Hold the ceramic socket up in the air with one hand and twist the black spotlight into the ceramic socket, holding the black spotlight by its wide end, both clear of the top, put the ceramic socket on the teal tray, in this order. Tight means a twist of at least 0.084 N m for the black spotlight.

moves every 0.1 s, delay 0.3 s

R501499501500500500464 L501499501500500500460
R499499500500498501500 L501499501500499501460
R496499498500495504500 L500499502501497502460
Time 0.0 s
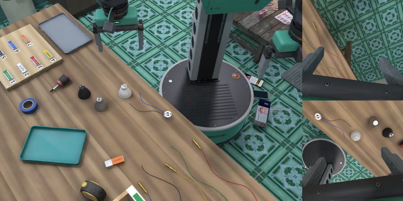C553 R469650414500600501400500491110e420596493 L577640378500600500600500508110e658597423

R493499496499491507500 L499500503503494504467
R489500493499487509500 L498502503504492506500
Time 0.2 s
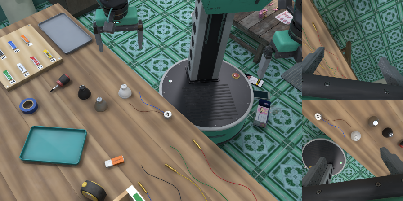C553 R469650414500600501400500490096e420596493 L577640378500600500600500508098e658597423

R486501492500485509500 L496503503504491507500
R485502493500484510500 L495503504504491507500
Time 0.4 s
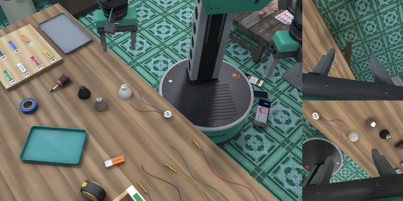C553 R467650412494600500402495483074e421594492 L577640378497600502599502513054e659598423

R484503494499484510500 L493504505505491506500
R484503495499485510500 L492505505505491506500
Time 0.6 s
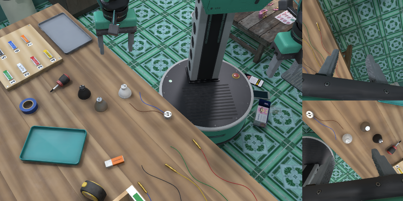C553 R465651411489599499404489475074e421593491 L576641379493600504598506518054e660599423

R483504495499485511500 L491506506504491507500
R483505495499484511500 L491508506504490507500
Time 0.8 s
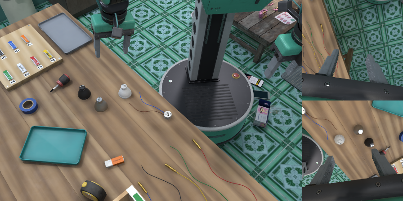C553 R461651409482598498409483463074e422592490 L575642379488599507596510525054e661601423

R483506496499484510500 L490509506505490507500
R482506497499485510500 L488509506505491507500
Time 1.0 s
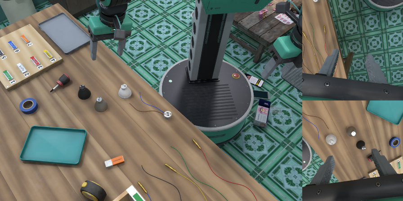C553 R457652408475597495415476453074e422592490 L573643380483598510594513532054e662603422

R482507498499485511500 L487510506504491507500
R483508499500484511500 L487510506504491506500
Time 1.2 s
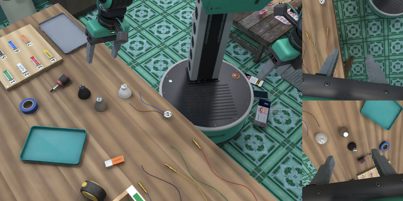C553 R453654406469595491424469443074e421593490 L571645381477597511590517540054e663605422

R483508499500485511500 L487511507504491506500
R483508500499485510500 L486512507504491507500
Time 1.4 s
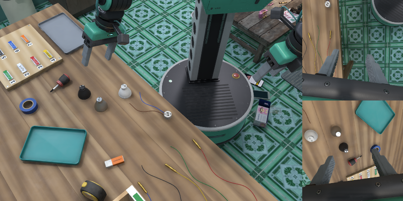C553 R449656405463592486433463435074e420595491 L567647382471595513586520547054e664608421

R483509501499485510500 L485513507504491507500
R484509502499485510500 L484513507505491507500
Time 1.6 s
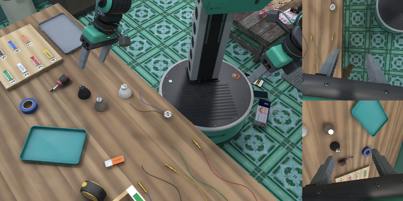C553 R445658405458589481445459427074e419597493 L564650384466593514582522553054e664610421

R484509503499484511500 L484514507504491507500e500512498
R485510503500484511500 L484514507504490507500
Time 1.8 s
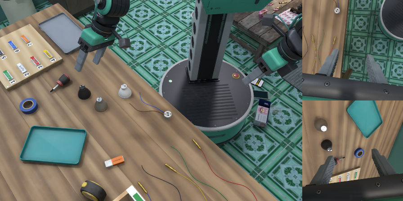C553 R440661404453584474460453421074e418599497 L560654385459590514575524561054e665615420

R486510504500485510500 L484514508504490507500
R487511505499485510500 L484515507504491507500
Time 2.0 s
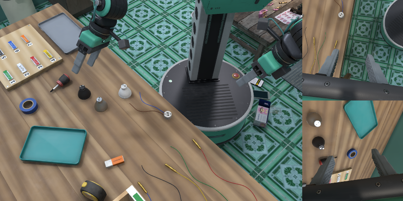C553 R438662404451581469470451418074e418598499 L557656386455588515571525566054e665616420

R487511505499485510500 L483516507504491506500
R488511506500485510500 L483515507505491506500
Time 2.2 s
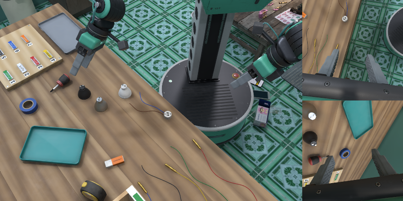C553 R434665405449577463485449415074e419595503 L553659388449585514564527572054e666618420

R489511507500484510500 L483515507505491507500
R490512507499484510500 L483516506504491507500
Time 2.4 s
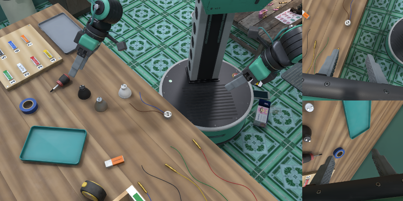C553 R430669406448572455502448415074e421590507 L549664389443582512556527578054e666623419

R492512508499484511500 L483515506504491507500
R492512508499485510500 L483515506504491507500
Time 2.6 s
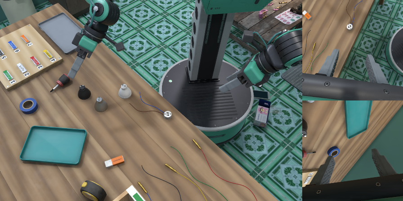C553 R428671407448569450512448415074e422589509 L546666390440579512551526582054e665625419

R493512508500485510500 L484516506504490507500
R495512509500485510500 L485516506504490507500
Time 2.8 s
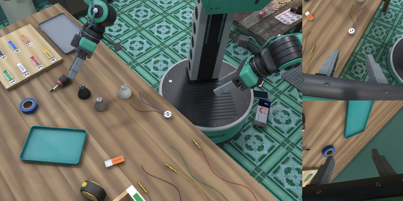C553 R426674408449565443527449418074e423587511 L541670392435575510544526586054e665628419

R496512510499485510500 L485515505504491507500
R497512510499485510500 L485515505504491506500e494509499
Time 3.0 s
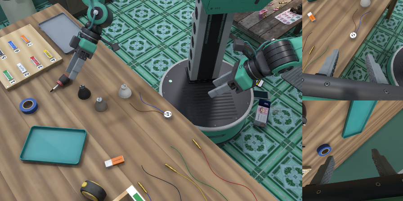C553 R424677410452561437540451422074e424586513 L538674393431572508537525590054e664631419

R498512510500484510500 L485514505504491506500e492505498
R499512510500484510500 L485514505504491507500
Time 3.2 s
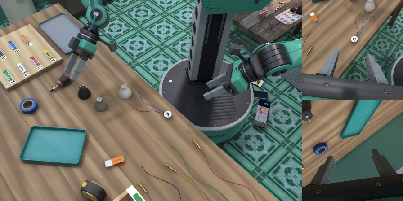C553 R423680411455557432552455428074e424587515 L534677394427568505528524593054e664634418

R500512511499485511500e497509510 L486515504504490507500
R501510511499485510500 L488513503504490506500
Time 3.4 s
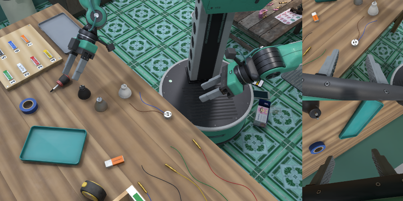C553 R423682413459553426564459435074e423588518 L530681394423564502521522595054e663636418

R503512510500484510500 L488514503504491506500
R504512510500484510500 L488513503504491507500
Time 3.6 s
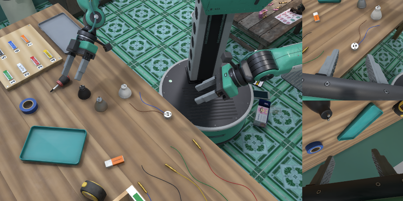C553 R422686416465549420577466446074e423591522 L526685395419559497511519598054e660638418

R505511510500485510500 L490512503504491507500
R507510510499485510500 L491512503505491506500
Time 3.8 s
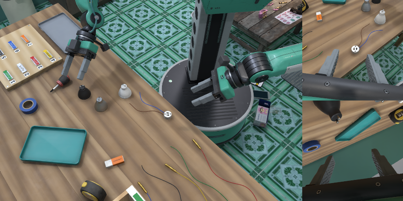C553 R422688418470547417583470453074e423592523 L524688396418557494505517598054e660637417

R508510510499484510500 L492512502505491507500
R509510510500484510500 L493510501504490507500
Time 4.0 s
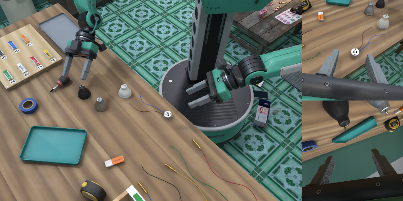C553 R423691419477545414590476463074e422594525 L521691396415553490497514599054e657638417

R510509508500486510500 L494509500504491506500
R509507507500488508500 L496507499503492505500
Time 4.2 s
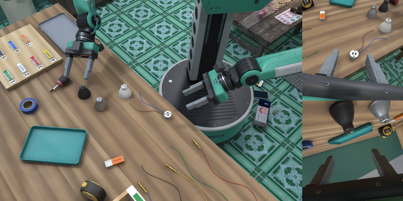C553 R425694422486542411596485478074e422597528 L519694396413548486488508599054e657648418

R508505505500490506500 L498505499502494504500
R506504504499493505500 L499504500502495503500
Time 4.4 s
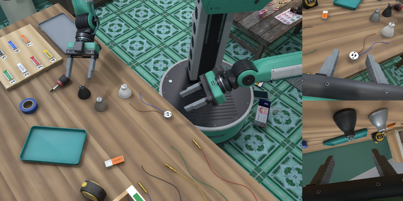C553 R427696424492542409599493488074e421599529 L517696396412544481481504598054e657660421

R504501503499496503500 L500502500501497502500
R502500502500498501500
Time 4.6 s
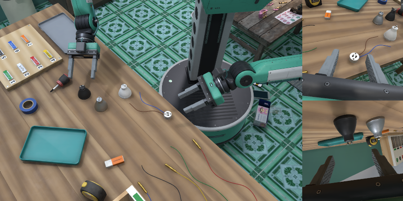C553 R428698425497542409600496495074e421599529 L516697396412543478477502597054e657665422

R501499501
hold
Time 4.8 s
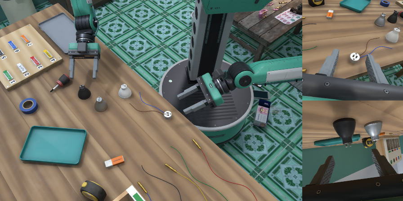C553 R429699425499541409600500499074e421600529 L516698396412541476474500597054e657670424

hold
hold
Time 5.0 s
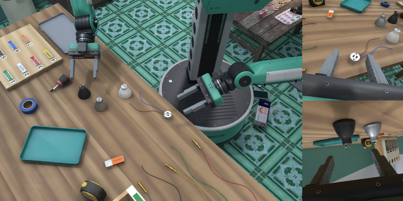C553 R430699425500541409600500500074e421600529 L516698396412541476474501597054e656671425

hold
R501497502 L501498502
hold
R501498501 L501498502
hold
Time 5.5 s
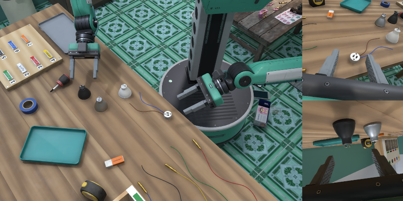C553 R430699425500541409600500500074e421600529 L516698396412541476474501597054e656671425

hold
R499503498 L496502504
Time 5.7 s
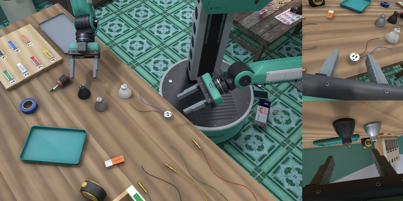C553 R430698426500541409600500500074e421599529 L516698396412541476474501597054e657672425

R497509496 L490507506
R496517492 L483514504
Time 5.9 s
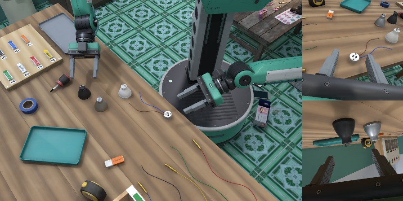C553 R430698425500541409600500500074e421599529 L516698396412541476474501597054e657672425

R497522490 L480519501e478511502
R499522491 L482520500e480509502
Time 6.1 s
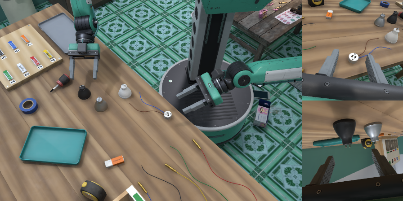C553 R429700424500541409600500500074e420601527 L514699397412541476474501597054e654674426

R500519493 L487519500e484509503
R501514496 L493515500
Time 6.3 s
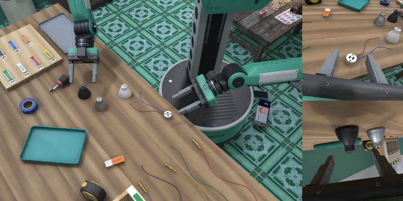C553 R428705422501541409600500501074e418605523 L509704397412541476474500597054e650676426

R501509497 L496510500
R500507499 L498508500
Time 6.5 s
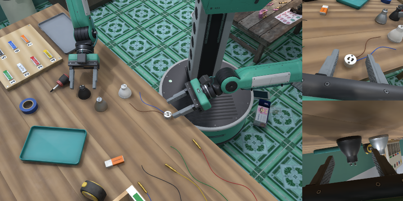C553 R428709420501541409600500500074e417607521 L506707397412541476474500597054e648677426

R500505500 L499506501
hold
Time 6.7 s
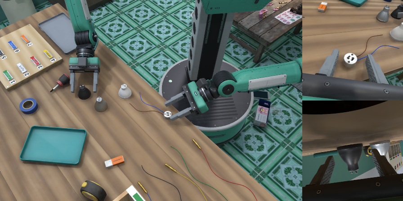C553 R428712419500541409600500501074e416610519 L505710397412541476474500597054e645679427

hold
R501499501 L501499501
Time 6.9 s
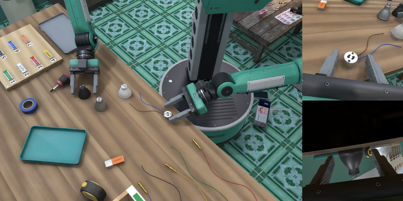C553 R428714419500541409600500500074e415611517 L504712397412541476474500597054e644680428

hold
hold
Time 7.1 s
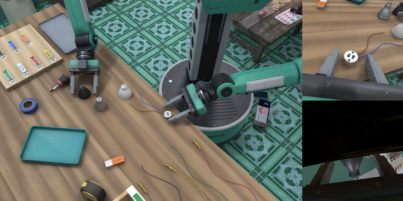C553 R428714419500541409600500500074e415612517 L504713397412541476474501597054e644681428

hold
R501499501500500500460 L500499499500500501460
R500500501500500500460 L499500498501500501460
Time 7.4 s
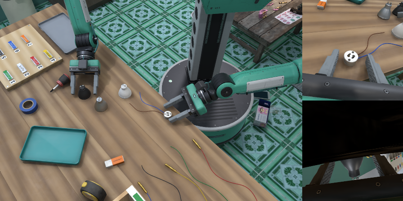C553 R428714419500541409600500500074e415612516 L504713397412541476474501597054e644681428

R500500500500500500460 L500500499501500500460
R500500500500501500490 L501500500500500500490
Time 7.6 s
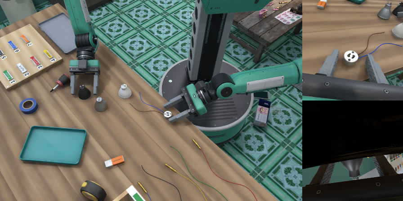C553 R428714419500541409600500500064e415612516 L504713396412540476474500596042e644681428

R500500501500501500490 L501500500500500500490
R501500501500500500490 L501500500500500500490
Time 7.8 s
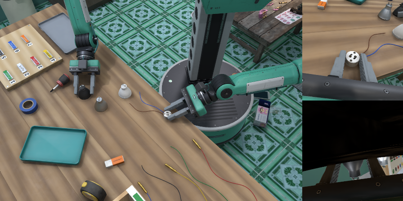C553 R428714419500541409600500500049e415612516 L504713396412540476474499597027e644680428

hold
hold
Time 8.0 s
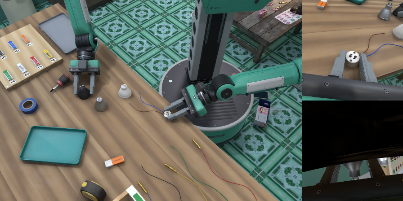C553 R427714419500541409600500499049e415612516 L504713396412540476474500597027e644680428

hold
hold
R502489501 L502491501
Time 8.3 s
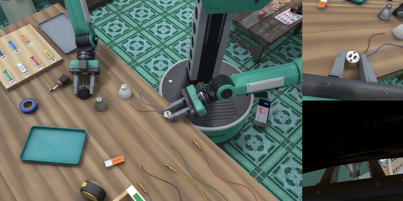C553 R427714419500541409600500500049e415612516 L504713396411540477474500597027e644680427

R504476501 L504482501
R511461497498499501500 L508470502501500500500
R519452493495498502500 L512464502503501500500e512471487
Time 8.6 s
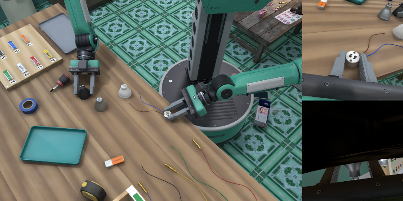C553 R428713419500541409600500500049e415611517 L504712396412540476474500597027e644680427

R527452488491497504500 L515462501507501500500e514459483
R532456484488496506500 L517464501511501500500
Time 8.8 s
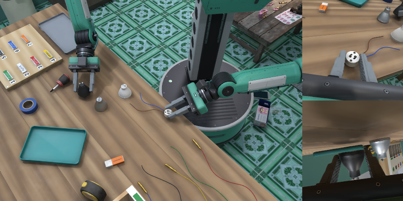C553 R428708419500541409600500500049e416609519 L505708396412541476474499597027e645679427

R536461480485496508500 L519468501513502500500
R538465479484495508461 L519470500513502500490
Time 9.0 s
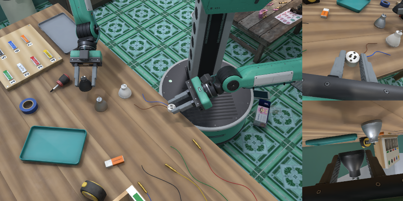C553 R435695416501535406600503502050e419604525 L509698396412542479474494596028e650669423

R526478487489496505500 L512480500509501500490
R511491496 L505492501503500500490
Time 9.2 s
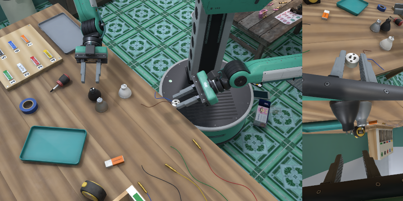C553 R441688412502527404600508504039e419604525 L512693396412543483475487596027e652664421

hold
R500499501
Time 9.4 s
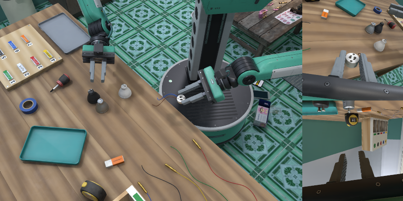C553 R449681408504516401599514506003e417607522 L516687395412545488476477594026e656652419

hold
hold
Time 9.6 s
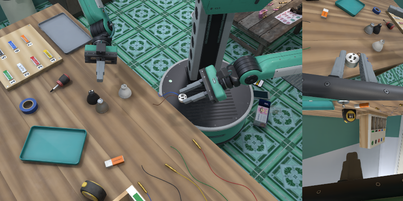C553 R449681407504515401599514506000e417607522 L516687396412545488476477594026e656652419

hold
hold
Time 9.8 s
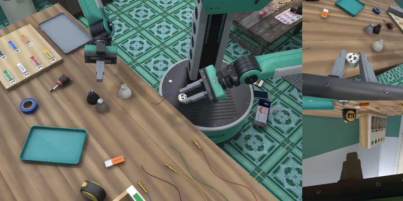C553 R449681407504515401599514506000e417607522 L516687396412545488476477594026e656652419

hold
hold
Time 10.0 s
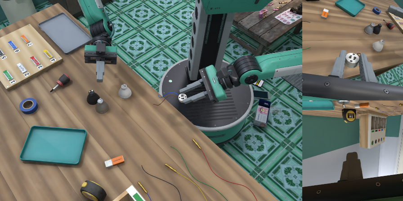C553 R449681407504515401599514507000e417607522 L516687396412545488476477594026e656652419

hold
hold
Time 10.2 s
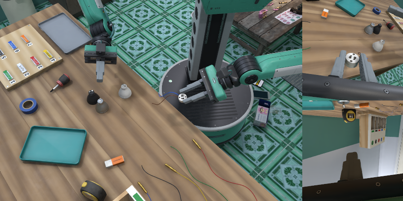C553 R449681407504515401599514507000e417607522 L516687396412545488476477594026e656652419

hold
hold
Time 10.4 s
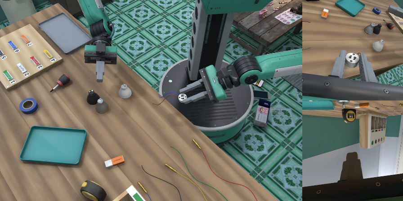C553 R449681407504515401599514507000e417607522 L516687396412545488476477594026e656652419

hold
R498499505502499499540 L494501501497499502500
R494501509504498499540 L487504501494497503500
R489505514505497498540 L483512502490496505500
R486510517507496497540 L482520501488495507500
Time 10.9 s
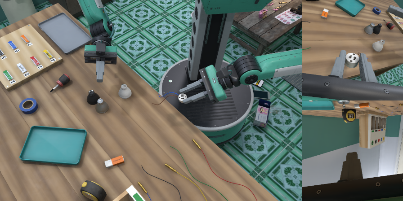C553 R449681408505516401599514507006e418606523 L515687395411544487476479595026e656654419

R483514517508495497528 L483528500487494507500
R483516516508495498500 L486533500488494507500
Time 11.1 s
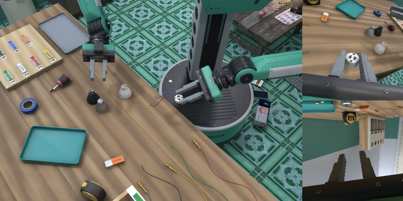C553 R447682410507519402599513509038e418605524 L512688396411542483474483595026e654657419

R484518514508496498500 L490533501491496505500
R485518513508496497500 L495529501e489536524
